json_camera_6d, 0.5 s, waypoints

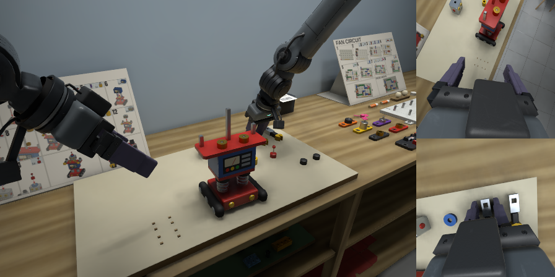R 156 -20 853, -14 64 75, 89 -25 38, 35. L -123 24 399, 52 47 72, 65 33 -68, 90. Base. Camera 430, -4 -88 -47
{"right": {"position": [0.156, -0.020, 0.853], "rotation": [-0.429, -0.725, 0.538, 0.892, -0.246, 0.380], "gripper": 0.035}, "left": {"position": [-0.123, 0.024, 0.399], "rotation": [0.556, -0.821, 0.132, 0.651, 0.331, -0.683], "gripper": 0.090}, "base": [0.000, 0.000, 0.000]}

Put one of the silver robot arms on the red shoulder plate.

{"right": {"position": [0.156, -0.020, 0.853], "rotation": [-0.430, -0.724, 0.539, 0.892, -0.247, 0.379], "gripper": 0.010}, "left": {"position": [-0.123, 0.024, 0.400], "rotation": [0.556, -0.821, 0.132, 0.651, 0.331, -0.683], "gripper": 0.090}, "base": [0.000, 0.000, 0.000]}
